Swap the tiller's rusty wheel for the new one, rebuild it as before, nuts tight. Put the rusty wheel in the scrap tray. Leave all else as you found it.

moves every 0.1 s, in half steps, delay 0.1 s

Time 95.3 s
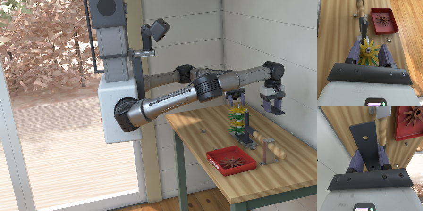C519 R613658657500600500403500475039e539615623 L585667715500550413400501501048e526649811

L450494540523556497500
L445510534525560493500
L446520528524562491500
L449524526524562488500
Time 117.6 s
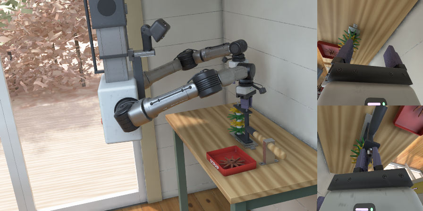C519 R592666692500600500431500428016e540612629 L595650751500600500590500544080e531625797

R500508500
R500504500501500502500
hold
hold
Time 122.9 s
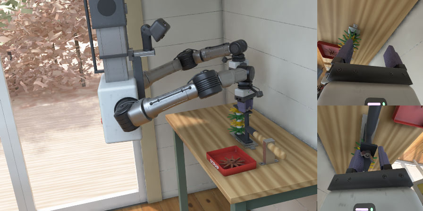C519 R591668689500600500422500438040e539613627 L595650751500600500590500544080e531625797

R490500462499494498500
R473500470499494498500
R465502482500492500500
R459502507500492500500
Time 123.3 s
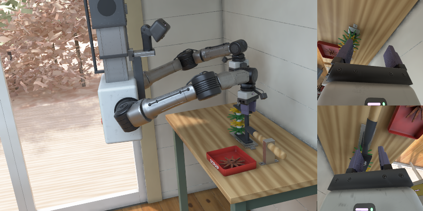C519 R591668681500600500425500434040e537612620 L595650751500600500590500544080e530625797

R458500531498494501500
R460500543500494503500
R464500545501492502500
R483500539500492500500
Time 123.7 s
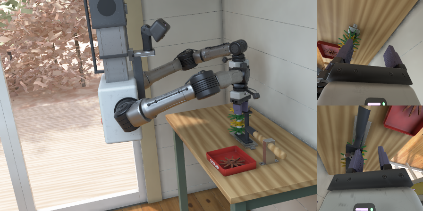C519 R582668686500600500428500430040e536610619 L595650751500600500590500544080e531625797

R506500536500492500500
R524502530500494500500
R535502518500494500500
R543500496500492500500
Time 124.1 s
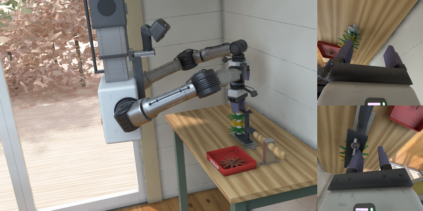C519 R582669693500600500432500427040e538611626 L595650750500600500590500544080e531625797

R545500474502492499500e504506502
R548500461502494499500e502508493
R544498456500494500500
R523500458500494500500
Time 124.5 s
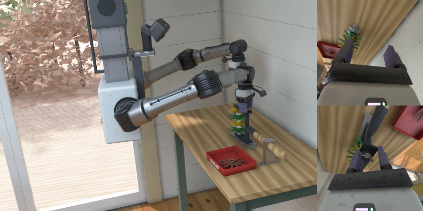C519 R592669689500600500436500423040e540613627 L595650751500600500590500544080e531625797

R500502462499494498500
R481502467499494498500
R468500477500492500500
R459500497500492500500
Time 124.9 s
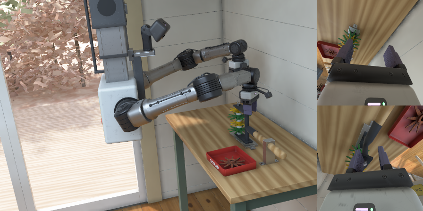C519 R593669682500600500440500420040e538614621 L595650751500600500590500544080e530625797

R454500519498494501500
R451500532498494501500
R454502535501492502500
R476502537501492502500
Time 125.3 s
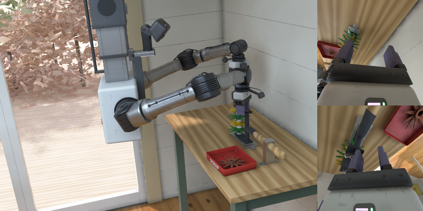C519 R584669684500600500444500417040e537612618 L595650751500600500590500544080e531625797

R500500538500494500500e508496532
R518500535500494500500e510498538
R529500526500492500500
R541500503500492500500
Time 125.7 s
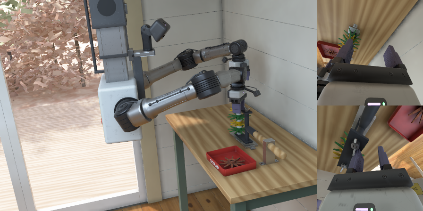C519 R582669691500600500449500414040e538611624 L595650750500600500590500544080e531625797

R547500485500494500500
R537500488
R518500503
R506500508
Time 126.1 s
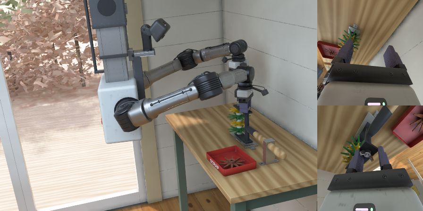C519 R591669691499600500452499412040e540614627 L595650750500600500590500544080e531625797

hold
hold
R500500500502500499460
hold
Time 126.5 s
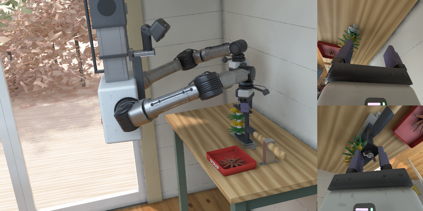C519 R591669692500600500452500412040e541615629 L595650750500600500590500544080e531625797

hold
hold
hold
hold
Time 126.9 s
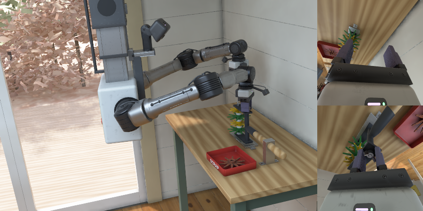C519 R591669692500600500452500412022e540615628 L595650751500600500590500544080e531625797

hold
hold
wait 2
R500498500500524500500
R500498500500550500500
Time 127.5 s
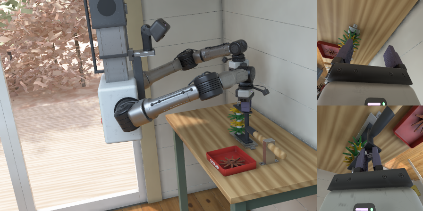C519 R591669692500600500452500412015e540615628 L595650751500600500590500544080e531625797

R500498500500566500500
R500498500500576500500e495482509
R500498500500582500500
R500498500500582500500
